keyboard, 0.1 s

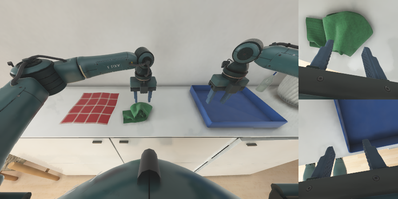R 298 308 323, 0 100 0, 100 0 0, 53. L -33 343 368, -7 100 1, 99 6 13, 55. Base. Head 0 43. Camera 440, 0 68 73, 100 0 0

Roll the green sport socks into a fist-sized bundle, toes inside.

L> d3 f2 s3 k1 e1 j5
